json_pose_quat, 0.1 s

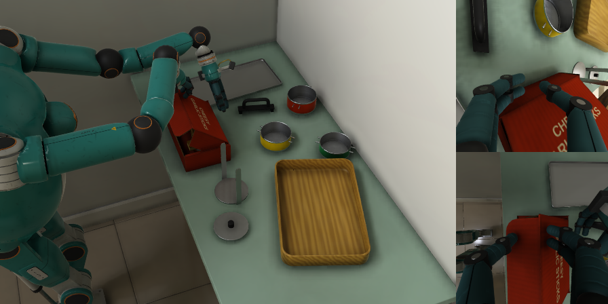R 501 162 948, 11 38 -92, 99 8 15, 46, tips 0 -32 146, 12 31 147, -12 31 147. L 655 157 869, 15 -54 -83, -20 -84 51, 22, tips 0 20 146, 12 -19 147, -12 -19 147. Base. Camera 291 -1271 2151, 18 68 -71, 96 -28 -2
{"right": {"position": [0.501, 0.162, 0.948], "rotation": [0.090, -0.655, -0.728, -0.180], "gripper": 0.046, "thumb": [0.000, -0.032, 0.146], "index": [0.012, 0.031, 0.147], "middle": [-0.012, 0.031, 0.147]}, "left": {"position": [0.655, 0.157, 0.869], "rotation": [0.275, 0.953, -0.078, 0.102], "gripper": 0.022, "thumb": [0.000, 0.020, 0.146], "index": [0.012, -0.019, 0.147], "middle": [-0.012, -0.019, 0.147]}, "base": [0.000, 0.000, 0.000]}

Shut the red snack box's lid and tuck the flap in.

{"right": {"position": [0.501, 0.162, 0.947], "rotation": [0.089, -0.655, -0.728, -0.181], "thumb": [0.000, -0.032, 0.145], "index": [0.012, 0.031, 0.146], "middle": [-0.012, 0.032, 0.147]}, "left": {"position": [0.654, 0.157, 0.866], "rotation": [0.274, 0.953, -0.078, 0.101]}}
